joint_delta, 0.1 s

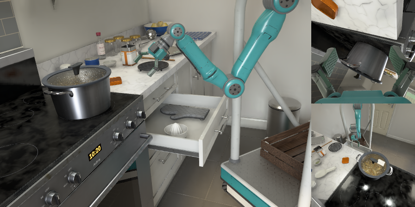R joints 23 23 121 7 -95 -45, 912 -225 1006, 73 -17 -66, -23 85 -48, 96. Camera 1402 973 1385, -38 -83 -40, -89 45 -8

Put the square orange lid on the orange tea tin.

R550521459535525600500
